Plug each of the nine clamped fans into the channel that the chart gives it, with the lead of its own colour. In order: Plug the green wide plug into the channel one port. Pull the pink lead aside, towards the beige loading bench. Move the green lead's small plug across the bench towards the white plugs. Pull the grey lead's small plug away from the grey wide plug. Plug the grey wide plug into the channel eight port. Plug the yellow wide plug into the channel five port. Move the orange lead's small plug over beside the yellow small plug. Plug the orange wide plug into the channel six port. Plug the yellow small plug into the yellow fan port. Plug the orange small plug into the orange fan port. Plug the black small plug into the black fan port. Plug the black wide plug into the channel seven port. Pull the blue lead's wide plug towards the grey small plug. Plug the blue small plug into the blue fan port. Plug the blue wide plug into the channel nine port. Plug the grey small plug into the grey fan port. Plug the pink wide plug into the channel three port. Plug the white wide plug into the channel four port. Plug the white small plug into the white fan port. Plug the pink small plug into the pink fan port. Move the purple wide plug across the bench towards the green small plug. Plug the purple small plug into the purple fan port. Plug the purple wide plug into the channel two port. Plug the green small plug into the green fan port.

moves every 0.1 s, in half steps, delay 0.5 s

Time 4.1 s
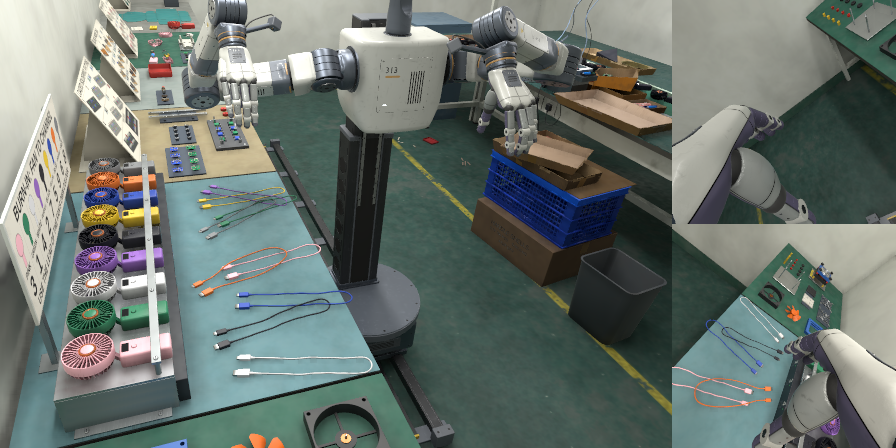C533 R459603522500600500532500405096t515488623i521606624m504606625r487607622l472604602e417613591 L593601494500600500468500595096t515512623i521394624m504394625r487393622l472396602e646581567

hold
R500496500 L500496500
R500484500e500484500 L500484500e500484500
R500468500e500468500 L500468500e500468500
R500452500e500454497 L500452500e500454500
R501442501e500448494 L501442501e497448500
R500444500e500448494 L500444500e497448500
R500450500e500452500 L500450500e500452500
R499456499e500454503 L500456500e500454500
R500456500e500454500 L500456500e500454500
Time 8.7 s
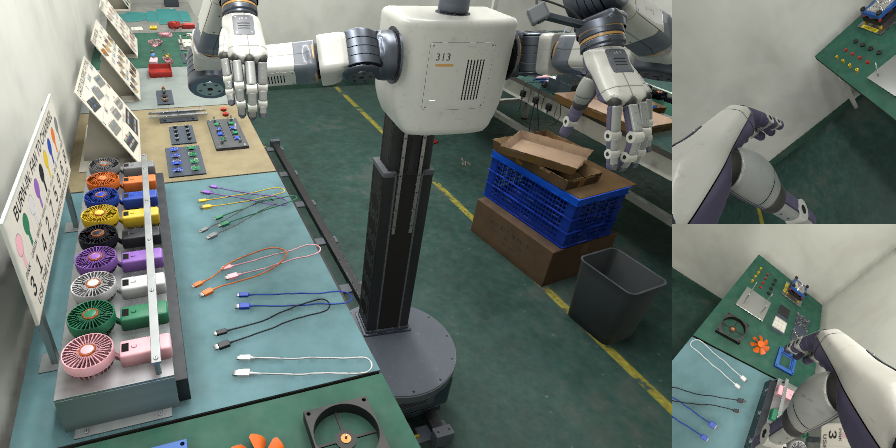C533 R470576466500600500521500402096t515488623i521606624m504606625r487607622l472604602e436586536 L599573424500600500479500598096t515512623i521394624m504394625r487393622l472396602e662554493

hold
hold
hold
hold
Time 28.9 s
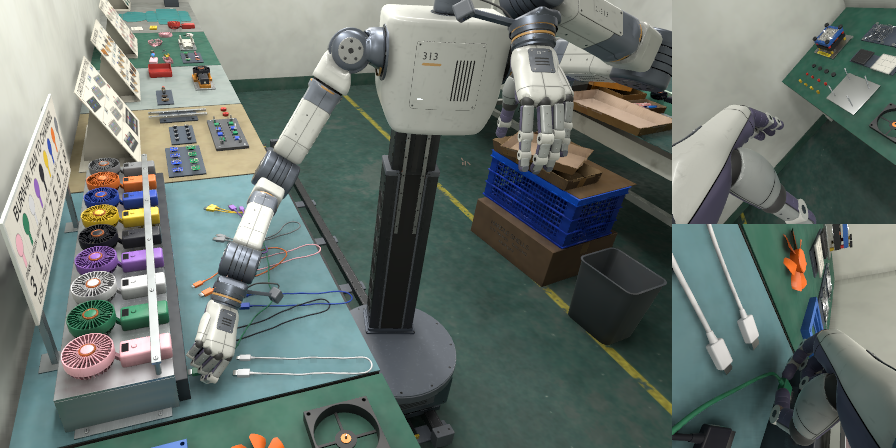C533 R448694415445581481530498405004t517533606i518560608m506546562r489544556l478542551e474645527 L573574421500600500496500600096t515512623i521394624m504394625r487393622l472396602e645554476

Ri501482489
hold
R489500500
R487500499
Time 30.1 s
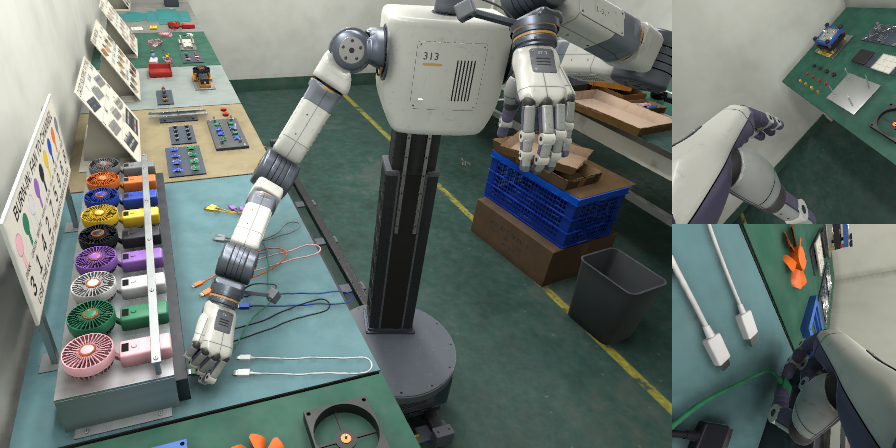C533 R447694414445581481530498405004t519533606i519560608m506545563r490543556l478542551e473644526 L574574421500600500496500600096t515512623i521394624m504394625r487393622l472396602e645554476

R484502493500522500500
R483502495
R479502498500500500500t500519489i504481487
R475502502501488498500
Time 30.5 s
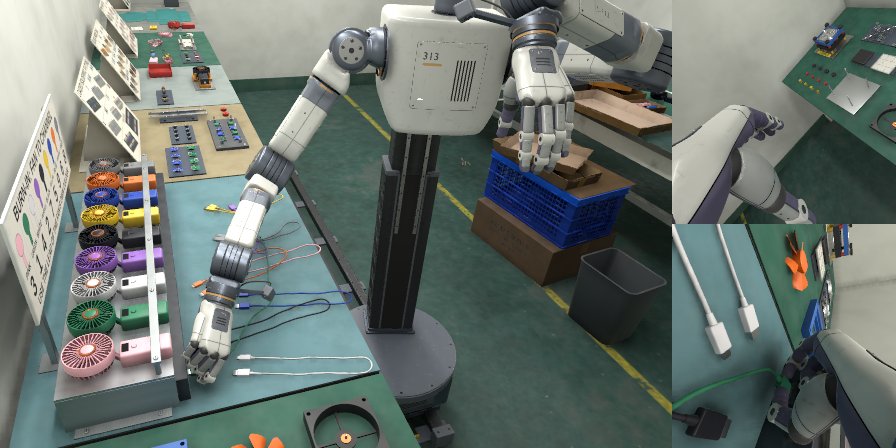C533 R446694414446581478535498406003t519534606i519560608m506545563r490543556l478542551e470642527 L573574421500600500496500600096t515512623i521394624m504394625r487393622l472396602e645554476

R474502504501482498500
R473502501
R473502497500502500500
R476502496500512500500
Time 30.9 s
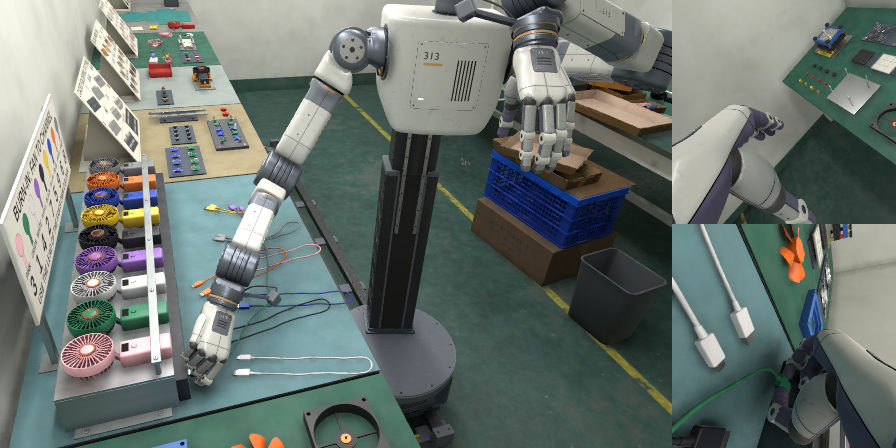C533 R445694414443580483526498403003t519534606i518560608m506545563r489543555l478542551e475645525 L574574421500600500496500600096t515512623i521394624m504394625r487393622l472396602e645554476

hold
hold
hold
hold
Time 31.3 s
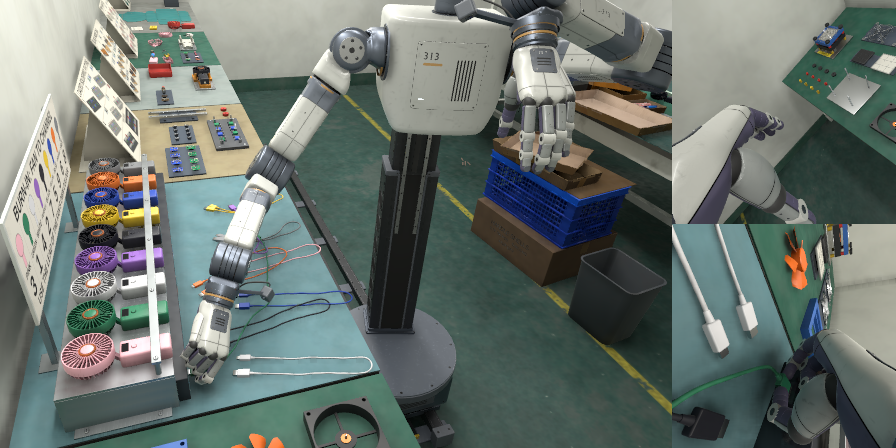C533 R445694414445581478535498406003t520534606i518560608m506545563r489543555l478542551e470642527 L574574421500600500496500600096t515512623i521394624m504394625r487393622l472396602e645554476

hold
R477502499
R476502500502496496500
R473502501502490496500
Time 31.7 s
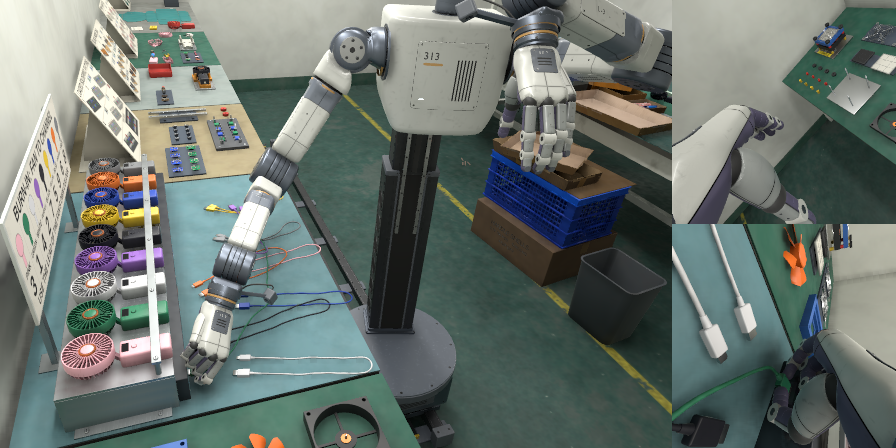C533 R445694414444580480531498405003t519534606i518560608m506545563r489543555l478542551e472643526 L574574421500600500496500600096t515512623i521394624m504394625r487393622l472396602e645554476

R474502500501498498500
R474502495501512498500
R474502491501522498500
R472502490501520498500
R470502494501508498500
R466502498502496496500e483488499
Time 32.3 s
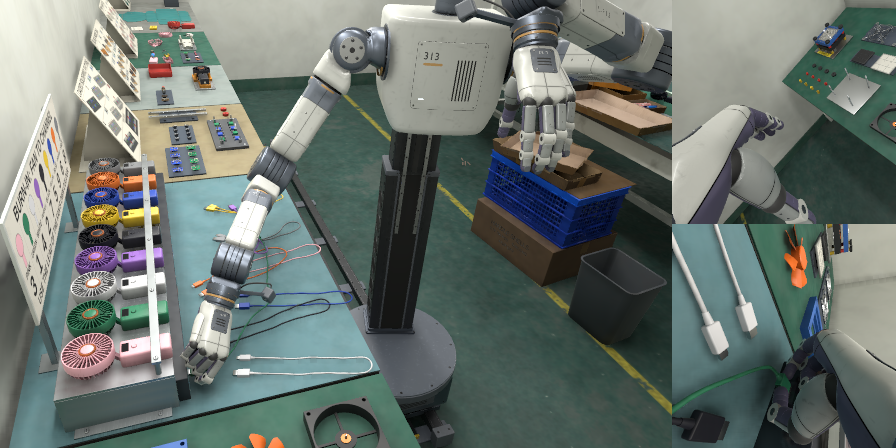C533 R445694414445580478535498406003t520534606i518560608m506545563r489543555l478542551e470642527 L574574421500600500496500600096t515512623i521394624m504394625r487393622l472396602e645554476

R465502500502486496500
R462502501502486496500
R462502497502496496500
R463502495502510496500
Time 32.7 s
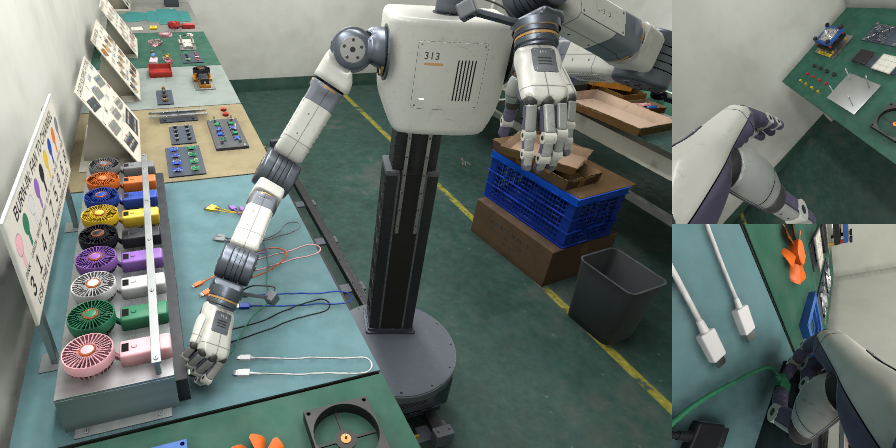C533 R445694414443580482527498404003t519534606i518560608m506545563r489542555l478542551e474644525 L574573421500600500496500600096t515512623i521394624m504394625r487393622l472396602e645554476

R464502493500514496500
hold
hold
R463502495502506495500
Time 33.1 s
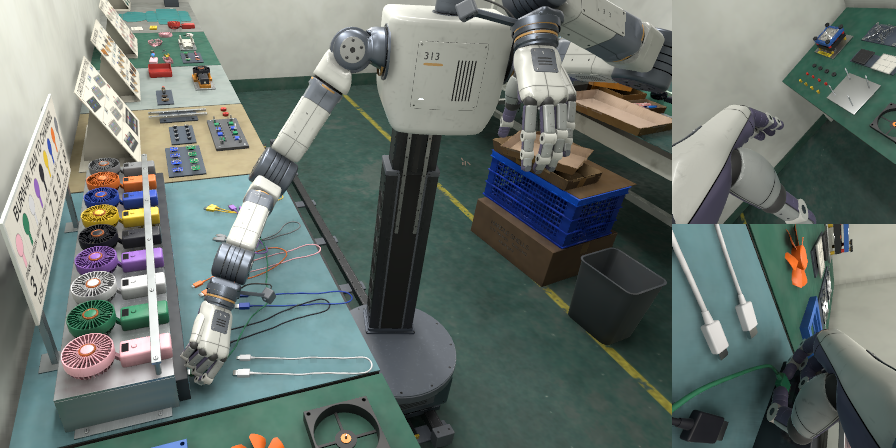C533 R445694414444580478535498406003t520534606i518560608m506545563r489542555l478542551e471643526 L574573421500600500496500600096t515512623i521394624m504394625r487393622l472396602e645554476

hold
hold
hold
R479502498
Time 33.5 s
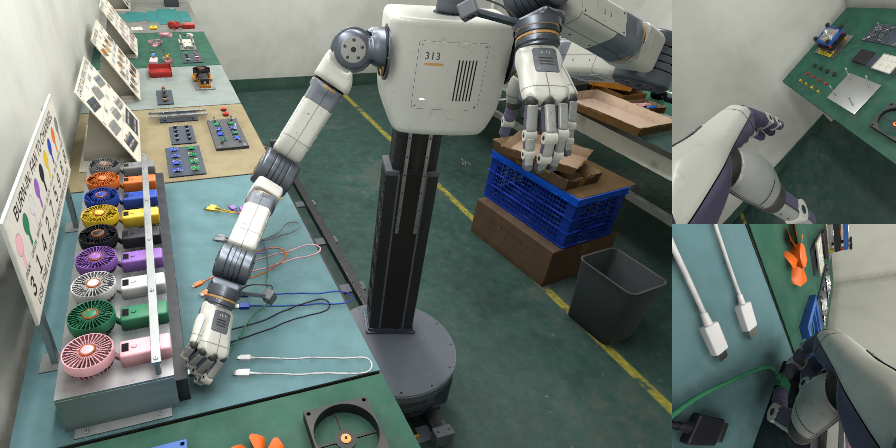C533 R445694414443579479532498405003t520534606i518560608m506545563r489542555l478542551e473644526 L575573421499600500496500600096t515512623i521394624m504394625r487393622l472396602e645554476

R494500499t500515492i503485492
R498500499t500505498i501495498
Rt500499500i500501500r500500499l499500500
Rt501496500i500503499l499500500
